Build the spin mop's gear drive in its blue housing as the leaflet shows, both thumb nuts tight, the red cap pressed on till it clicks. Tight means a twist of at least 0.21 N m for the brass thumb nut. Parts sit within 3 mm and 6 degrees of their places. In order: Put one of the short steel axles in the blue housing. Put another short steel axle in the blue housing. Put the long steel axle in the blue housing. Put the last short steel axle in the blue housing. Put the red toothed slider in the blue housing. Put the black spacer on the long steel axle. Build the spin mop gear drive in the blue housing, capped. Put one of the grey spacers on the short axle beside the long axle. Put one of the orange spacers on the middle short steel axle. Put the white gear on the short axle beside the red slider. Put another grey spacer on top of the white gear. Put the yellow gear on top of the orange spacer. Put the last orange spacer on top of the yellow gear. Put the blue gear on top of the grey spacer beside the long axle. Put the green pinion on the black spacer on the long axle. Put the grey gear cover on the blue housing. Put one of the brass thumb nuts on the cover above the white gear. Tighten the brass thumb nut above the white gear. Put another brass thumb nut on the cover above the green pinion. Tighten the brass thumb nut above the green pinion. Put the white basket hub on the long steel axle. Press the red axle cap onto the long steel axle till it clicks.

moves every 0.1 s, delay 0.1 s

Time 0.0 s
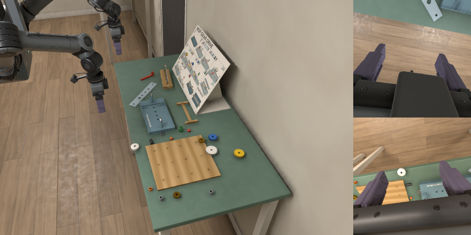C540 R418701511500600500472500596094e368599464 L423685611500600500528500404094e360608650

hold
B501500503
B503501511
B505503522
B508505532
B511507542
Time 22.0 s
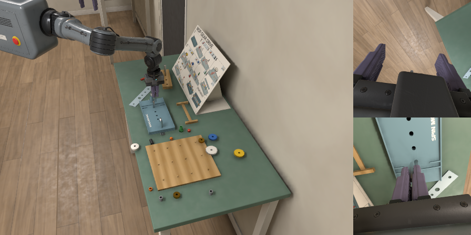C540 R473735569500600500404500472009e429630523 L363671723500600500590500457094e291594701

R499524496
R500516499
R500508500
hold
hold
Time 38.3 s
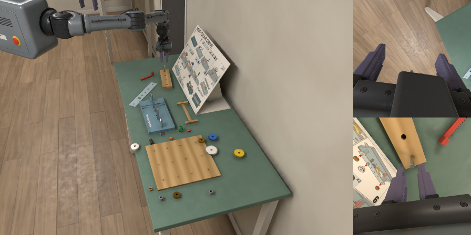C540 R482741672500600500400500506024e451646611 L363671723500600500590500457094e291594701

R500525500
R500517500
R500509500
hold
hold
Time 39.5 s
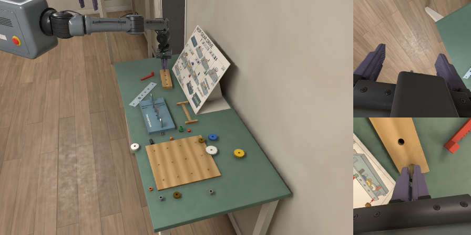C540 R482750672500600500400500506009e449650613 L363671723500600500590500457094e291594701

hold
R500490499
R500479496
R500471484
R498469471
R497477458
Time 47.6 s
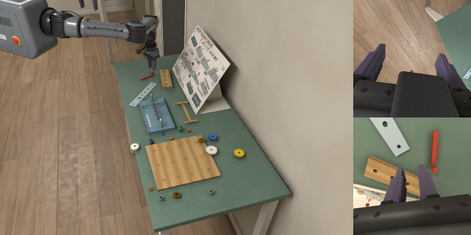C540 R464738655500600500431500573026e455648590 L363671723500600500590500457094e292594701

R496517529500506500500
R499519514500504500500
R500513505
R500506500
hold
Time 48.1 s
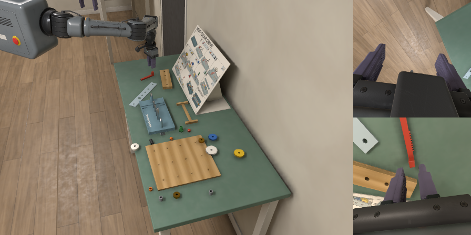C540 R462745667500600499438500578026e453652599 L363671723500600500590500457094e291594701

hold
hold
R500510501500499500500
R500521501500498500500
R499526499
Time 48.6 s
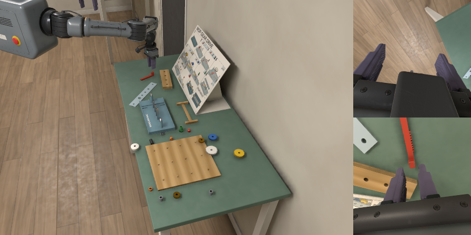C540 R462748667500600500437500578026e452654600 L363671723500600500590500457094e291594701

R500525500
R500517500
R500508500
hold
hold
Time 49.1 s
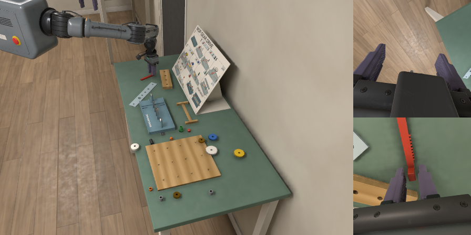C540 R462758667500600499437500577026e451658602 L363671723500600500590500457094e291594701

R500500501501500500474
hold
hold
hold
hold
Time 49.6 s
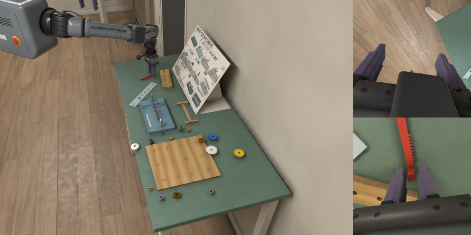C540 R462758667500600500437500577012e451658601 L363671723500600500590500457094e291594701

hold
hold
hold
R500490499
R500479497500497500500
R501469488500489500500
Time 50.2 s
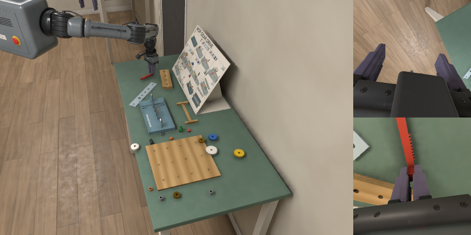C540 R462753666500600501435499576011e452656599 L363671723500600500590500457094e291594701

R499465476499479500500e507479472
R499472463499469500500e506480462
R498482455499461500500e503483454
R497488450500457500500
R497490450500456500500
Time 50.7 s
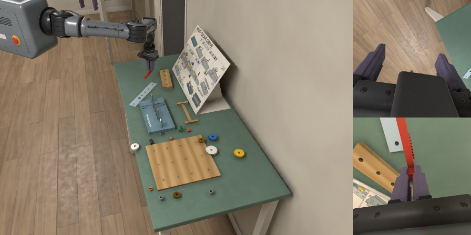C540 R462739646501600501403500524011e455646577 L363671723500600500590500457094e291593702

R497491449499455500500
R498491450499455500500
R498490450500455500500
R498490450500456500500
R498491450499456500500e481491455
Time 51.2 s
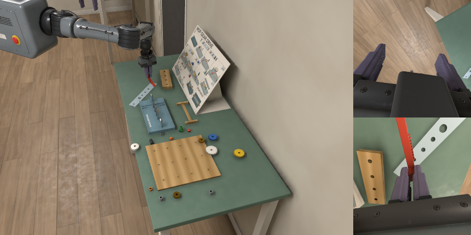C540 R460734618501600501418501442011e448639550 L363671723500600500590500457094e291593702

R498491451499455500500e478492456
R497490450500455500500e473490458
R498491450500455500500e471487461
R498496451499456500500e471489465
R498501453500458500500
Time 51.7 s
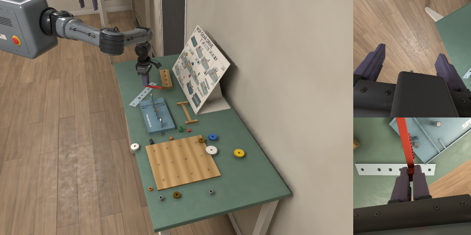C540 R459730590500600500490500400011e433633528 L363671723500600500590500457094e291594702

R498512464500467500500
R499523475500478500500
R500531487500488500500
R500533494500495500500
R500530499500498499500e509508508
